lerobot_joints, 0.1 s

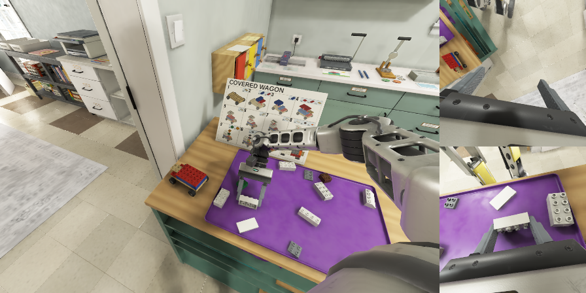R joints 63 47 -99 65 -56 82 -131, 366 -256 23, -52 48 -71, 68 73 0, 63. L joints 132 63 -102 109 -63 108 -132, 359 291 422, 0 0 -100, 0 100 0, 110. Torso joints 460. Base. Head -24 42. Camera 116 -34 559, 68 -30 -67, -41 -91 0
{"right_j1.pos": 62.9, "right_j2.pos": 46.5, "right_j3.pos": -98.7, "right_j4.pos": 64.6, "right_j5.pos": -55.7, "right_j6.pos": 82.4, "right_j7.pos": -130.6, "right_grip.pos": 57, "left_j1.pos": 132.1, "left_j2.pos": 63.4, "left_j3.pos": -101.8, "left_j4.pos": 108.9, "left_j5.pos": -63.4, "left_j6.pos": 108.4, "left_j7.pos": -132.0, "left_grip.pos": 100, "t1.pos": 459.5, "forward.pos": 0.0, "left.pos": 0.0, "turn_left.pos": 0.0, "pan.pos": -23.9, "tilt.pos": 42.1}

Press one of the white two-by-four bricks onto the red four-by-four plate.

{"right_j1.pos": 63.8, "right_j2.pos": 47.5, "right_j3.pos": -99.0, "right_j4.pos": 67.0, "right_j5.pos": -56.8, "right_j6.pos": 81.3, "right_j7.pos": -128.8, "right_grip.pos": 48, "left_j1.pos": 132.1, "left_j2.pos": 63.4, "left_j3.pos": -101.8, "left_j4.pos": 108.9, "left_j5.pos": -63.4, "left_j6.pos": 108.4, "left_j7.pos": -132.0, "left_grip.pos": 100, "t1.pos": 459.6, "forward.pos": 0.1, "left.pos": 0.0, "turn_left.pos": 0.0, "pan.pos": -23.9, "tilt.pos": 42.1}
